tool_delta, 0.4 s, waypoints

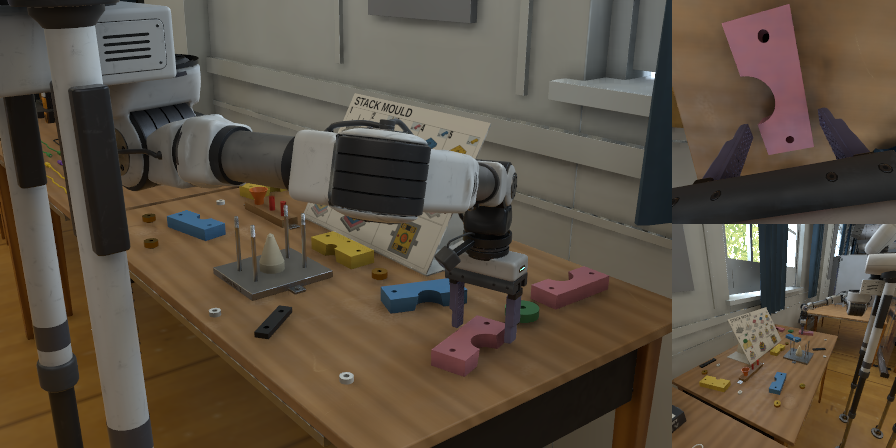R 211 535 1040, 0 100 0, -79 0 62, 77. Base. Camera 564, -1 33 94, 100 2 0

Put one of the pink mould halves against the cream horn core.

R500500499500500501460 B500500500
